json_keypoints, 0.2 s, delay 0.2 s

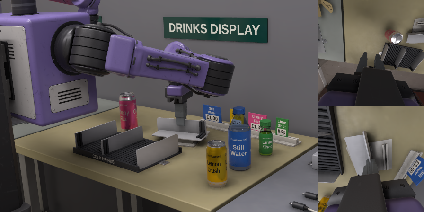R 498 -96 55, 0 0 -100, 94 34 0, 2. L 384 191 243, 0 0 -100, 5 -100 0, 24. Base. Camera -572 -1102 494, 67 70 -25, 71 -70 -6
{"right": {"points": [498.1, -95.6, 175.4, 487.6, -99.8, 55.5, 508.3, -92.2, 55.4]}, "left": {"points": [383.3, 191.0, 362.7, 384.8, 169.3, 242.7, 382.3, 213.2, 242.7]}, "base": [0.0, 0.0, 0.000]}

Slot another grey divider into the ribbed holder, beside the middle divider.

{"right": {"points": [498.4, -95.5, 189.3, 488.7, -99.2, 69.3, 507.6, -92.5, 69.3]}, "left": {"points": [383.4, 191.0, 362.7, 384.8, 169.3, 242.6, 382.4, 213.3, 242.7]}}
